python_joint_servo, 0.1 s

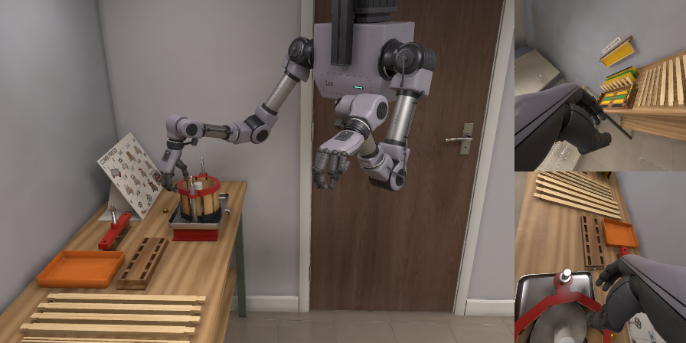R joints 21 22 86 22 -91 -7, 508 -421 201, -36 -6 -93, 93 7 -36, 48, tips 15 15 124, 23 78 126, 5 78 125, -11 40 66, -27 38 59. L joints 15 2 132 -1 -92 -1, 509 288 410, 29 6 -95, -96 0 -29, 22, tips 15 -28 124, 22 -66 126, 5 -65 125, -11 -40 66, -27 -37 60. Torso joints 785. Base. Camera 1259 910 815, -61 -71 -36, -75 66 -3
right.servo_j([0.359, 0.381, 1.500, 0.380, -1.590, -0.118])
right.gripper.move(0.048)
right.move_thumb(0.015, 0.015, 0.124)
right.move_index(0.023, 0.078, 0.126)
right.move_middle(0.005, 0.078, 0.125)
right.move_ring(-0.011, 0.040, 0.066)
right.move_little(-0.027, 0.038, 0.059)
left.servo_j([0.259, 0.036, 2.299, -0.020, -1.613, -0.020])
left.gripper.move(0.022)
left.move_thumb(0.015, -0.028, 0.124)
left.move_index(0.022, -0.066, 0.126)
left.move_middle(0.005, -0.065, 0.125)
left.move_ring(-0.011, -0.040, 0.066)
left.move_little(-0.027, -0.037, 0.060)
torso.move(0.785)
base.move(0.000, 0.000, 0.000)

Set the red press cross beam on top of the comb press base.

right.servo_j([0.379, 0.375, 1.490, 0.296, -1.562, 0.038])
right.gripper.move(0.049)
right.move_index(0.023, 0.079, 0.126)
right.move_ring(-0.011, 0.040, 0.065)
right.move_little(-0.027, 0.037, 0.059)
